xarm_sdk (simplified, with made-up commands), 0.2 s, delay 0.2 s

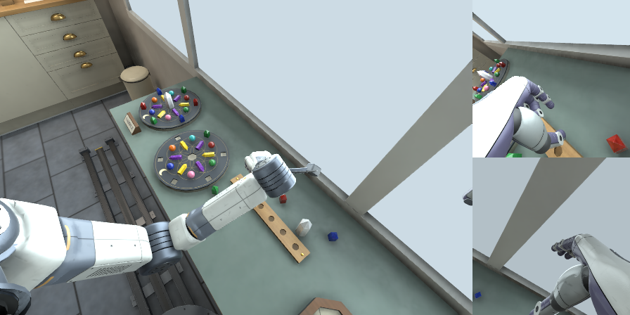R 641 -63 395, 0 0 -100, 100 0 0, 96, tips 15 -12 123, 21 106 124, 4 106 125, -13 107 122, -28 104 102. L 551 255 66, 3 6 -100, -50 -87 -7, 24, tips 15 -20 124, 16 -74 126, 6 -44 74, -10 -41 66, -21 -39 59. Camera 276 11 632, 35 49 -79, 81 -59 -1
right.set_servo_cartesian([641.1, -63.0, 395.2, -180.0, 0.0, 90.0])
right.set_gripper_position(850)
right.move_thumb(14.9, -12.0, 123.1)
right.move_index(21.1, 105.6, 124.2)
right.move_middle(3.9, 106.3, 125.3)
right.move_ring(-12.6, 106.7, 121.6)
right.move_little(-28.1, 104.4, 102.2)
left.set_servo_cartesian([551.2, 255.4, 65.6, -176.2, 0.1, -29.7])
left.set_gripper_position(215)
left.move_thumb(15.3, -19.5, 124.3)
left.move_index(15.6, -74.1, 125.7)
left.move_middle(6.4, -43.6, 74.3)
left.move_ring(-10.0, -40.5, 65.6)
left.move_little(-21.4, -39.3, 59.3)

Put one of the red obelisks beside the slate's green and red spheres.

right.set_servo_cartesian([641.0, -62.7, 395.1, -180.0, 0.0, 90.0])
left.set_servo_cartesian([571.8, 178.4, 58.1, -176.1, 0.0, -30.2])
left.set_gripper_position(212)
left.move_thumb(15.6, -20.0, 124.3)
left.move_index(14.9, -74.7, 125.5)
left.move_middle(6.4, -44.0, 74.1)
left.move_ring(-10.0, -40.5, 65.7)
left.move_little(-21.2, -39.4, 59.3)
